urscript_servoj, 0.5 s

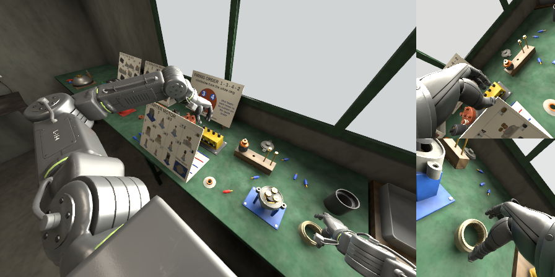R joints 82 52 -122 117 21 -50 90, 465 -178 69, 0 0 -100, 98 18 0, 81, tips 12 -10 103, 20 89 104, 5 89 105, -8 34 55, -18 32 50. L joints 125 90 -116 122 80 -63 25, 454 357 317, 0 0 -100, -98 17 0, 25, tips 13 -21 104, 20 -58 105, 5 -58 105, -8 -34 56, -18 -33 50. Torso joints 748. Base. Camera 116 53 661, 55 45 -70, 64 -77 0
servoj([1.4369, 0.8996, -2.1307, 2.0441, 0.3690, -0.8801, 1.5704]) # right
rq_move(0) # right
set_thumb([0.012, -0.010, 0.103]) # right
set_index([0.020, 0.089, 0.104]) # right
set_middle([0.005, 0.089, 0.105]) # right
set_ring([-0.008, 0.034, 0.055]) # right
set_little([-0.018, 0.032, 0.050]) # right
servoj([2.1808, 1.5655, -2.0235, 2.1299, 1.3963, -1.1082, 0.4407]) # left
rq_move(175) # left
set_thumb([0.013, -0.021, 0.104]) # left
set_index([0.020, -0.058, 0.105]) # left
set_middle([0.005, -0.058, 0.105]) # left
set_ring([-0.008, -0.034, 0.056]) # left
set_little([-0.018, -0.033, 0.050]) # left
set_torso([0.748])
set_base([0.000, 0.000, 0.0000])

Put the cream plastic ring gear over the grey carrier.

servoj([1.3176, 0.8555, -2.1104, 1.9418, 0.2688, -0.8411, 1.6201]) # right
rq_move(1) # right
set_thumb([0.012, -0.010, 0.104]) # right
set_middle([0.005, 0.090, 0.105]) # right
set_little([-0.018, 0.032, 0.049]) # right
rq_move(176) # left
set_thumb([0.013, -0.020, 0.104]) # left
set_little([-0.017, -0.033, 0.049]) # left
